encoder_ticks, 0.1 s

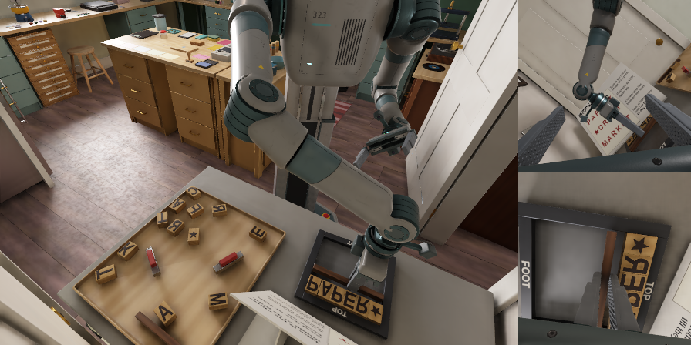R joints 80 3 -111 68 -92 69 3, 637 28 878, -2 -6 -100, 90 -43 0, 13. L joints -42 14 -4 137 111 -21 36, 360 129 1059, 83 -54 15, -32 -67 -67, 128. Torso joints 847. Base. Camera 968 -223 1530, -75 1 -66, 0 100 2
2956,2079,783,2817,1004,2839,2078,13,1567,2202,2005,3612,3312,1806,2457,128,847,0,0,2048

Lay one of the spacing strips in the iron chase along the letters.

2954,2080,784,2819,1001,2832,2080,8,1567,2203,2005,3612,3312,1807,2458,128,847,0,0,2048
